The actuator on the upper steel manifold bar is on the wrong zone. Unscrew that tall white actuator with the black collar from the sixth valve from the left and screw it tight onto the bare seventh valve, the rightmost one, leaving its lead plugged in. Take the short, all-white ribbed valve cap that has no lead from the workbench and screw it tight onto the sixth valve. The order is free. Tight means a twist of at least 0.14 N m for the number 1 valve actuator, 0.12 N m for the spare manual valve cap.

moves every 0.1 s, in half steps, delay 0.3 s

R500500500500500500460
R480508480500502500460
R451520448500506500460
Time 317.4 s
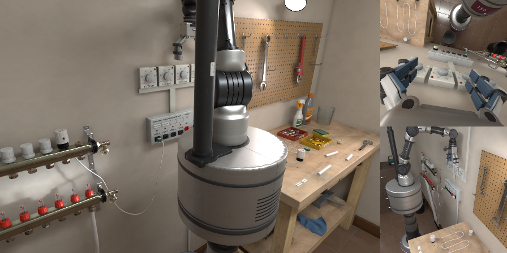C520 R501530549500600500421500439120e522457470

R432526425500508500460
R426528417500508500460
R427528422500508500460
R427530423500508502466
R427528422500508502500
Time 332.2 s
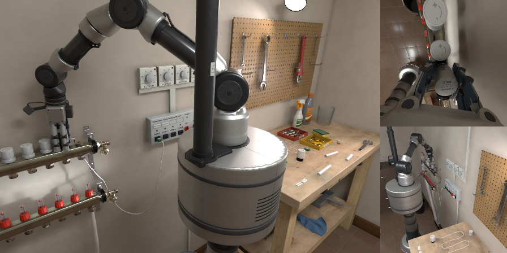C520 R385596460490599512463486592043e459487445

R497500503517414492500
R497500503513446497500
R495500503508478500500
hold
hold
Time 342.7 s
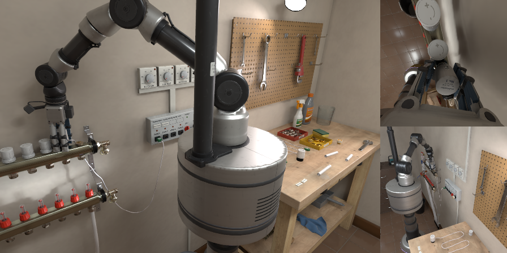C520 R386596459491599511481487597047e459487445

R498500501503462495500
R500500500506430491500
R500500500509412490500
R498500500511408490500
R498500500513410491494
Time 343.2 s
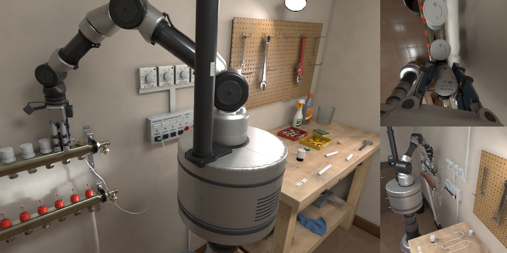C520 R385596460491599511470487594043e459487446

R498500500512414493500
R498500500509446496500
R499500498506478500500
hold
hold
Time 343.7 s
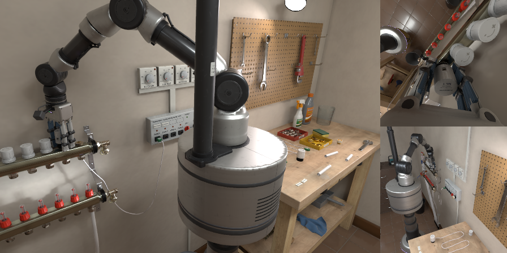C520 R385596460492599510408489538041e459487446

hold
hold
hold
R500500494500544508510
R502500492497584512505
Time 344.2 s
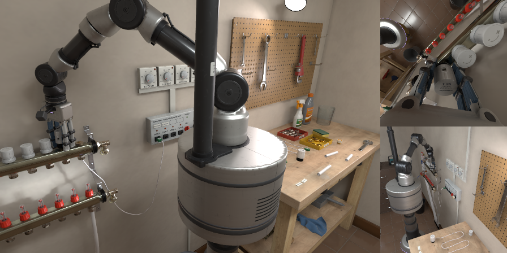C520 R385596460492599510406489534041e459487446

R502500492495586513500
R503498497496568509500
R504498499496558507500
R503500497496556507500
R503500497496556507500
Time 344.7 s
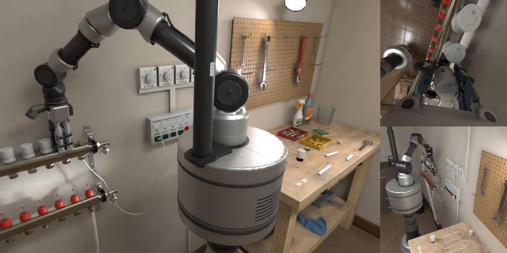C520 R385596459491599511435486575047e459487445

R505500497496552507500
R505500497499532504500
R503500497500512502500
hold
hold
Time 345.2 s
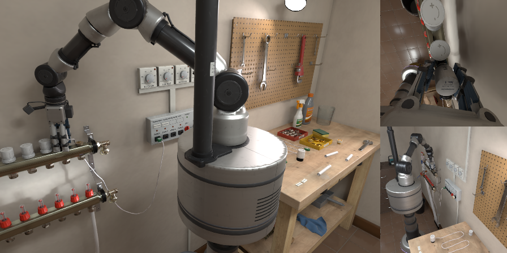C520 R385596459491599511478487597048e459487445

hold
R500500500502500500490
R498500501502494500500
R498500501505464495500
R500500500506430491500
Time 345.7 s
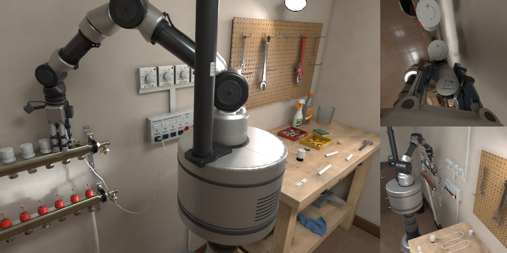C520 R385596459491599511480487597048e459486445

R500500500509412490500
R500500500511408490494
R498500500513408491500
R498500500515414491500
R498500500509446496500
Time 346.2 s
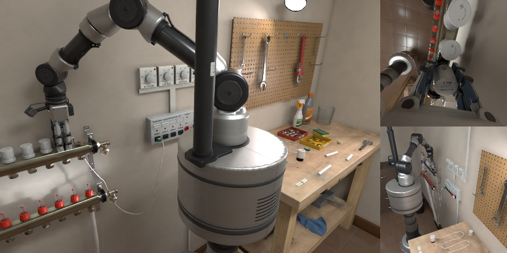C520 R385596460491599509435487575042e459487446

hold
R499500498503496503500
hold
hold
hold
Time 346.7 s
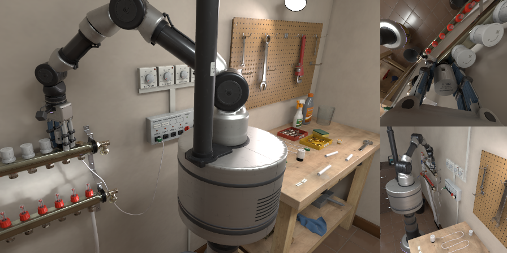C520 R385596460492599510407489534041e459487446

hold
R499500496500534506510
R502500492498568510505
R502500492497576512500
R503498497497568512500
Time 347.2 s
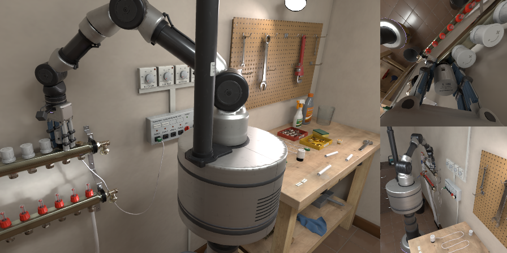C520 R385596460492599510407489536041e459487446

R504498499496564509500
R505498497494564509500
R503498497494566509500
R505498497496562507500
R505500497499540506500
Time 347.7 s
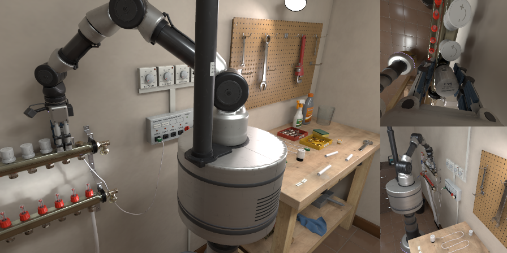C520 R385596459491599511447486584048e459487445

hold
hold
hold
R501500496500500500489
R500500500
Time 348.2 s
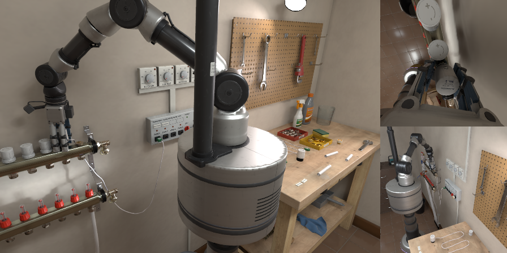C520 R385596459491599511480487597048e459486445

R498500501502494499500
R497500503505464495500
R498500501508430492500
R500500502509414490500
R502500500507410489500
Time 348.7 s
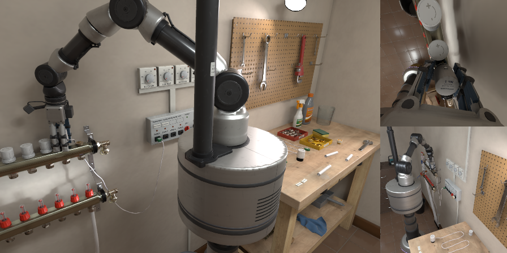C520 R385596459491599512475487596047e459487445

R500500500509408490500
R500498500510416492500
R500498500507446496500
hold
R498498500504496501500
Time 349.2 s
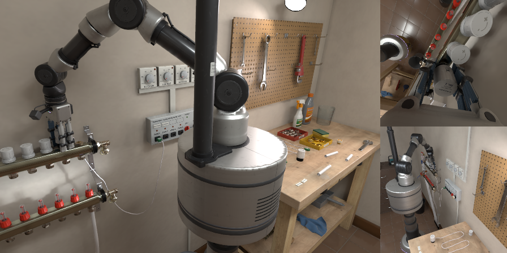C520 R385596460492599511414487549042e459487446

hold
hold
R501498496498548508510
R504498493495590513505
R504498493495578513500
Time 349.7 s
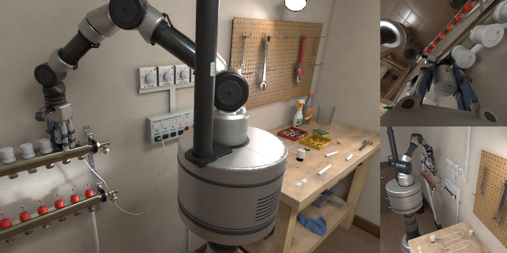C520 R385596460492599511407489534041e459487446

R505498497498544508500
R504498499499526504500
R505498497499528504500
R502500499496558507500
R502500500493584511500
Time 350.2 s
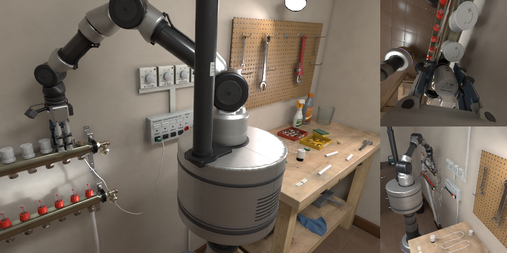C520 R385596459491599511436486576047e459487445

R502500500494566509500
hold
hold
hold
hold
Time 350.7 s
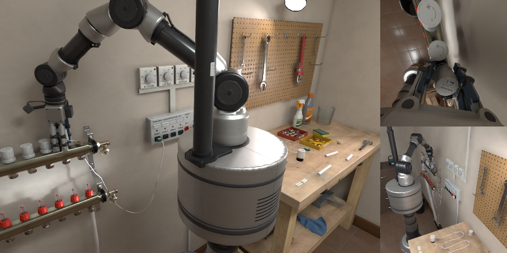C520 R385596459491599511478487597047e459487445

hold
hold
R500500500500500500490
R498500501502494500500
R498500501505464497500
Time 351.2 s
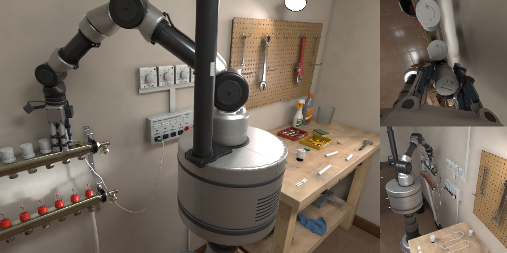C520 R385596459491599511480487597047e459486445

R500500498506430491500
R500500500509412490500
R498500500513410491500
R498500500515410491500
R498500500515414491500
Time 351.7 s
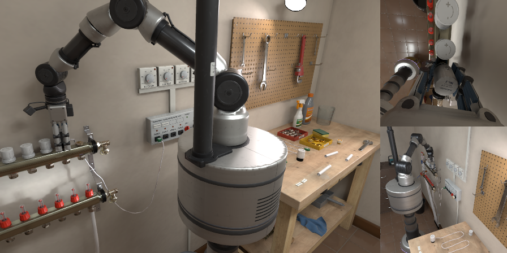C520 R385596460491599510448487585042e459487446

R498500500511444497500
hold
hold
hold
R499500496500548508510
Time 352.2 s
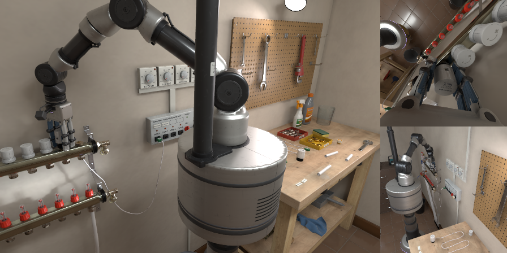C520 R385596460492599510407489534041e459487446

R502500492495590513505
R502500492497582514500
R503500497498552508500
R504498499499534506500
R502498499499534506500
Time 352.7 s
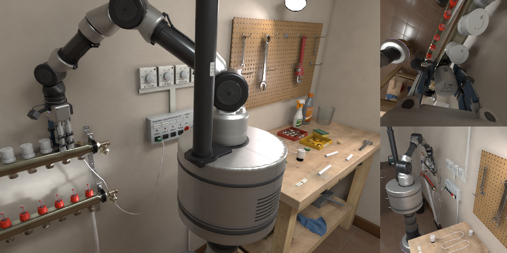C520 R385596459491599511427486567048e459487446

R502498499496558507500
R502498500494576509500
R502500500496554507500
R502500500
hold
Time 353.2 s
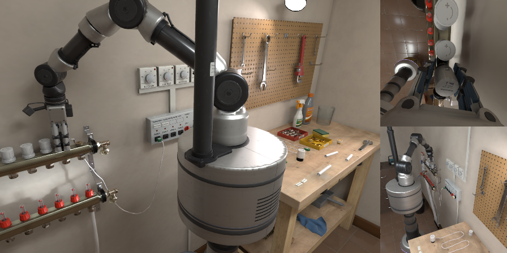C520 R385596459491599511457486589048e459487445

hold
hold
R498500500500500500490
R498500501500494498500
R500500502503464495500
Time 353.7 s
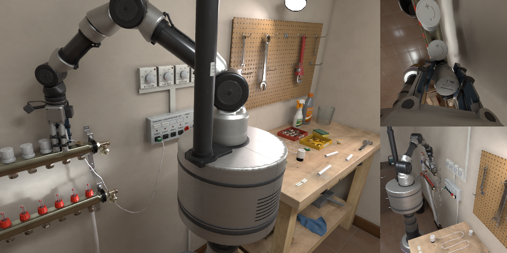C520 R385596459491599512480487597047e459486445

R500500500508430492500
R500500500510412492500
R500500500512408493494
R500500500515408491500
R500500502515416491500
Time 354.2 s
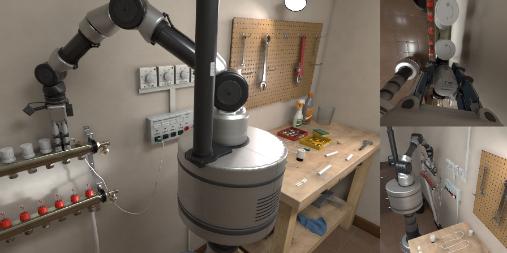C520 R385596460492599510448487585042e459487446

R498500501511446497500
hold
hold
hold
hold
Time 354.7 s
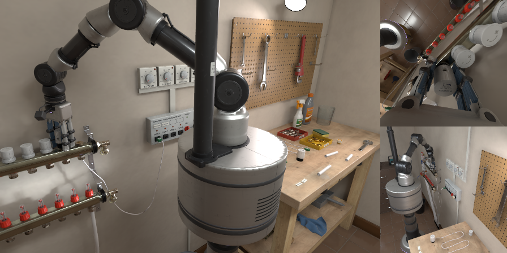C520 R385596460493599510407490534041e458487446

R500500498499548510510
R503500495497592514505
R503500495497590514500
R503498497497566512500
R503498497496554509500
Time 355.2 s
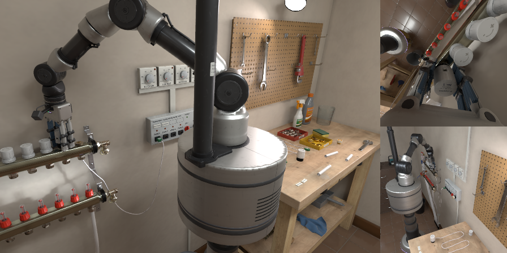C520 R385596459493599511417488554044e459487446

R503498497496552507500
R505498497496552507500
R505498497497548505500
R505498497499532504500
hold
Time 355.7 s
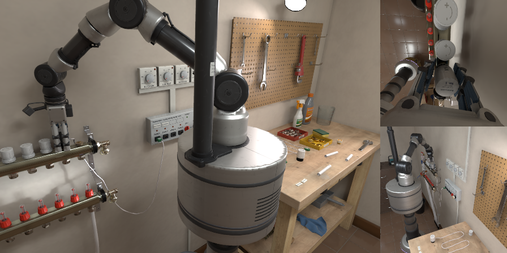C520 R385596459491599511462486592048e459487445

hold
hold
hold
R500500500500500500490
R498500501500494500500
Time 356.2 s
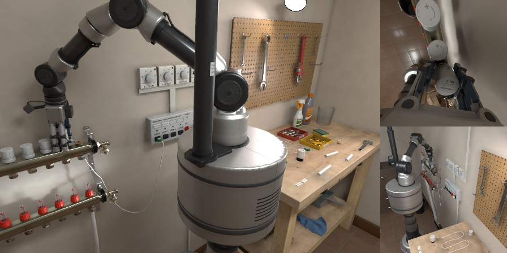C520 R385596459491599512481487597048e459486445

R498500501503462497500
R500500500508428492500
R500500500511412490500
R500500500513408491494
R498500500513408491500
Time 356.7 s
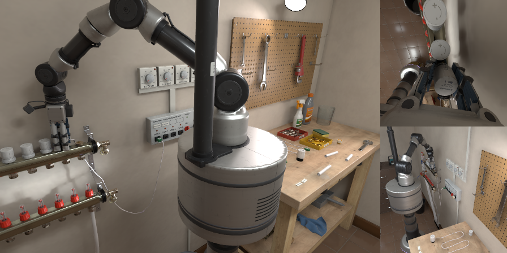C520 R385596460491599510470488595042e459487446

R498500500514416493500
R498500500509448496500
R498500500506478500500
hold
hold
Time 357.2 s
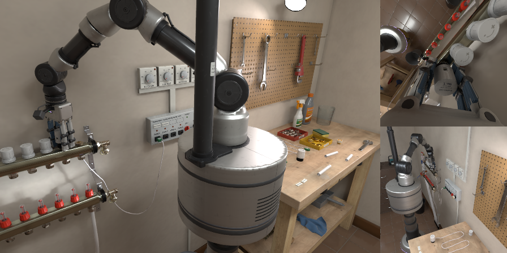C520 R385596460492599510408489538041e459487446

R499500496498550508510
R502500492495592513505
R502500492495590513500
R502500492497568512500
R503500495499556512500
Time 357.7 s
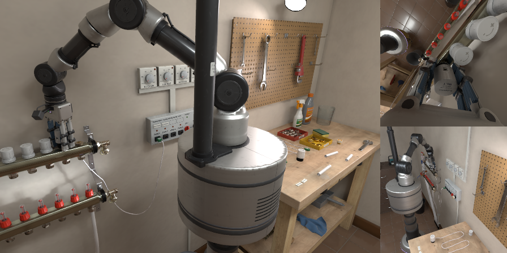C520 R385596460493599510412489545041e459487446

R503498495499554510500
R503498497498554510500
R503498497498550508500
R505498497499532506500
hold
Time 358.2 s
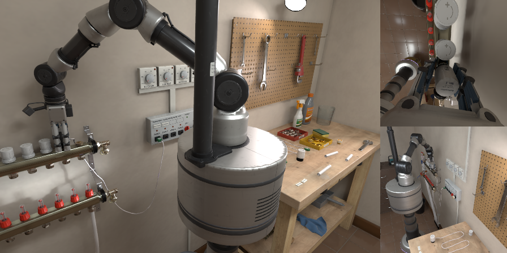C520 R385596459492599511462487592047e459487445

hold
hold
hold
R500498500502500500490
R498498501502494499500
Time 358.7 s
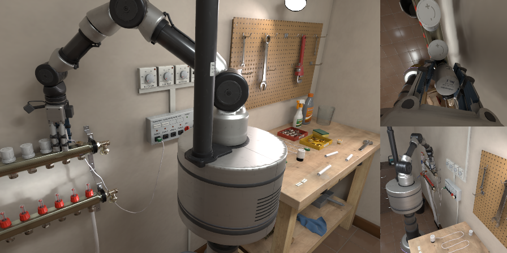C520 R385596459491599511480487597047e459486445

R498498501505464495500
R498500500508430492500
R498500500510412492500
R498500500511408490494
R498500500513410491500
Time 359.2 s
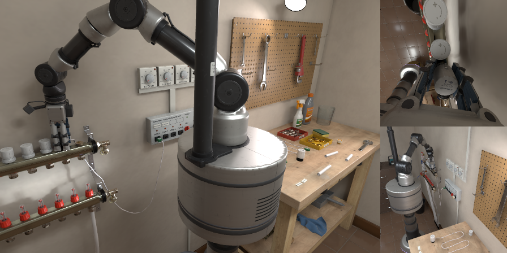C520 R385596460492599511463487592042e459487446

R498500500513414491500
R499500498509446496500
R497500497506478500500
hold
hold
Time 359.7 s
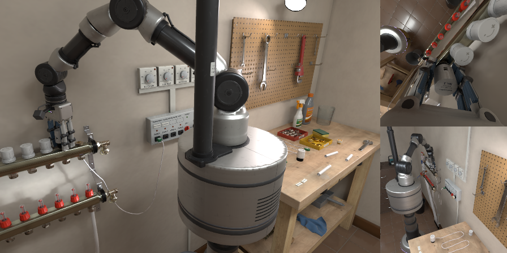C520 R385596460492599510408489538041e459487446

hold
R501500496496548507510
R502500492493592513505
R502500492491588512500
R502500499494562507500
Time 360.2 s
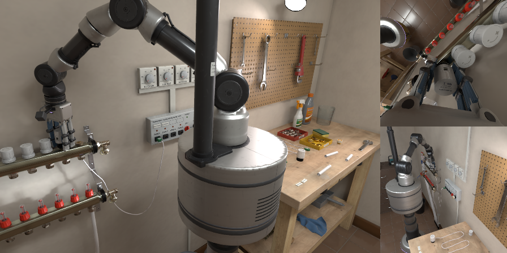C520 R385596460492599512406488533041e459487445

R501500502495548505500
R500500502497544505500
R500500502496552507500
R498500501494556507500
R497500503497540505500
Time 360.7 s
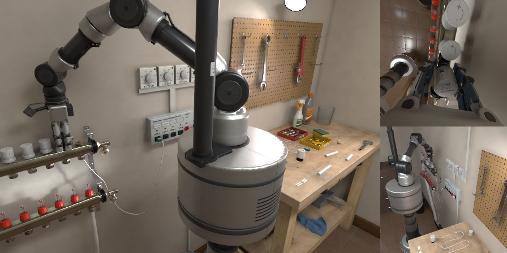C520 R386595459491599512447485583047e459486445

hold
R500500500500502500500
hold
hold
R500502502500500500490
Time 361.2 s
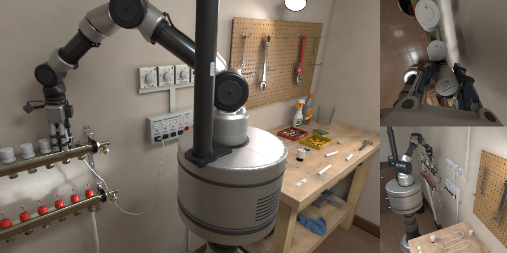C520 R385596460491599512480486597047e459486445

R500500502500494500500
R500500500503462495500
R500500500506428491500
R502500500511410490500
R501498502513408491500
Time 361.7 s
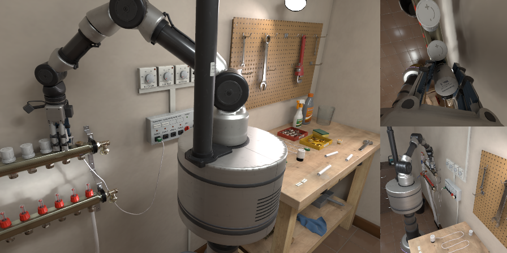C520 R385596460491599511476487596044e459486446

R501498502513408491500
R501498504514414493500
R501498504511444497500
hold
hold
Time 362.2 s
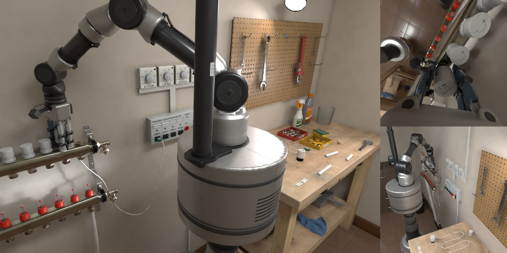C520 R385596459492599509414489549041e459487446

hold
hold
R502498500503500503510
R505498497503506503505
R505498497500536506500
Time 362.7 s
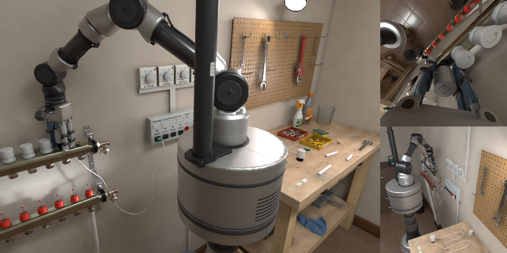C520 R385596459492599510407489534041e459487446

R501500496496570509500
R502500499493590511500
R504500499491594512500
R505500497491594512500
R503500497493586511500
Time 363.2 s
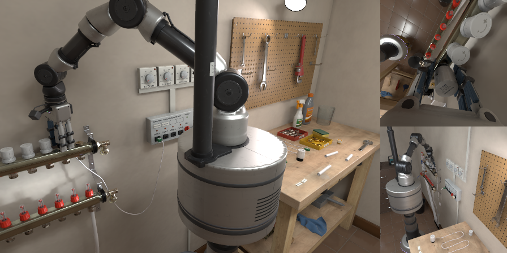C520 R385596459491599512418486556048e459486445

R503500497496556507500
R503500497499522504500
hold
hold
hold
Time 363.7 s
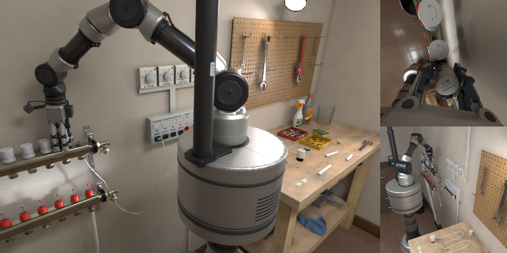C520 R385596459491599511478487597048e459486445

R498500500500500500489
R496500501500494498500
R496500501505464495500
R498500500508430492500
R502500500511412490500
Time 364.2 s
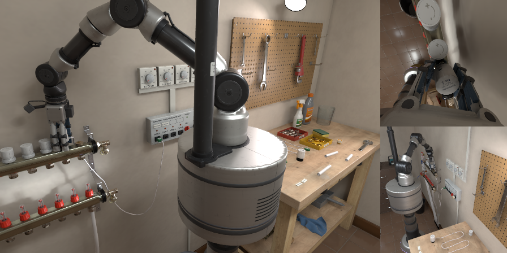C520 R386596459491599511480487597047e459486445

R500500500511408490500
R500500502513408491500
R501500504515414491500
R502500507513442497500
R501500504506478501500
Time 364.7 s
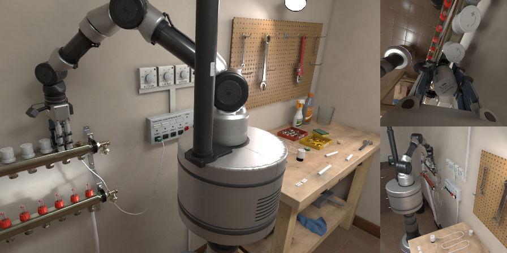C520 R385596459492599508424488564042e459487446

hold
hold
hold
R502500500501502502510
R504500499501508502504
